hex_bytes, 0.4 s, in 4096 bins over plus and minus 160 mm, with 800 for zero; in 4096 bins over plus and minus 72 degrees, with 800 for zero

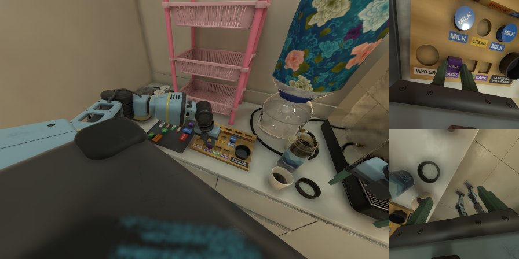R 443 387 128, 0 100 0, 30 0 -95, 100. L 77 507 438, 20 98 7, 88 -15 -45, 29. Base. Head 39 43. Camera 548, 0 68 73, 100 0 0

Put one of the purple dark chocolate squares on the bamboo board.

8008008008008008001757E97E38228247E0801C16800800800800800
